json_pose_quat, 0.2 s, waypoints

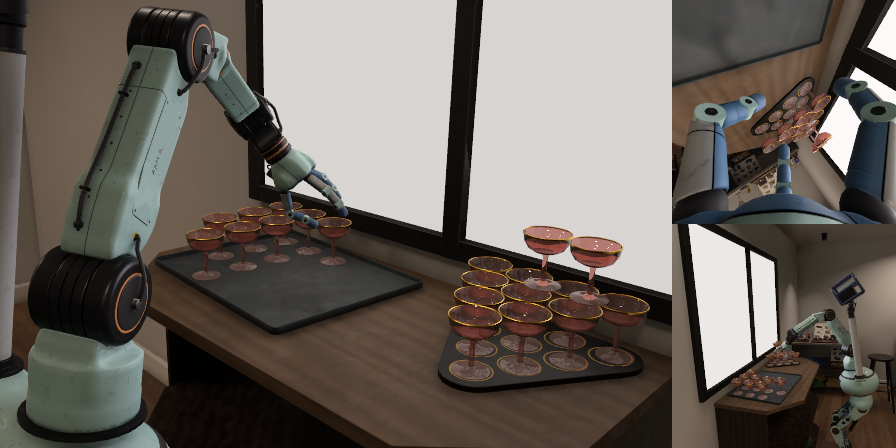R 544 162 215, 48 -37 -79, 62 -49 61, 95, tips 0 -32 147, 58 34 147, -58 33 147. Base. Camera -383 -818 581, 67 69 -28, 72 -70 2
{"arm": {"position": [0.544, 0.162, 0.215], "rotation": [0.289, 0.852, 0.414, 0.143], "gripper": 0.095, "thumb": [0.000, -0.032, 0.147], "index": [0.058, 0.034, 0.147], "middle": [-0.058, 0.033, 0.147]}, "base": [0.000, 0.000, 0.000]}

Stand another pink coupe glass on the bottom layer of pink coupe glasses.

{"arm": {"position": [0.502, 0.251, 0.212], "rotation": [0.285, 0.860, 0.401, 0.135], "index": [0.059, 0.033, 0.147]}}
